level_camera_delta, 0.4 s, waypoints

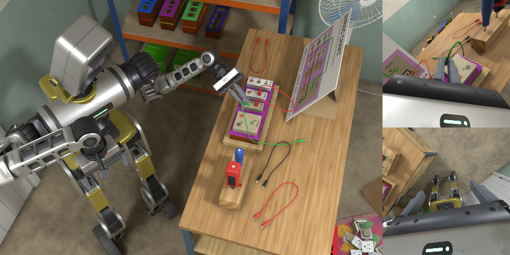R -321 1101 613, 0 100 0, -79 0 -61, 110. L 98 1340 1027, 58 42 -70, -77 58 -29, 9. Base. Camera 1505, -6 82 57, 100 7 0

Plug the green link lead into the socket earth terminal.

R500500500 L478491495477492547491
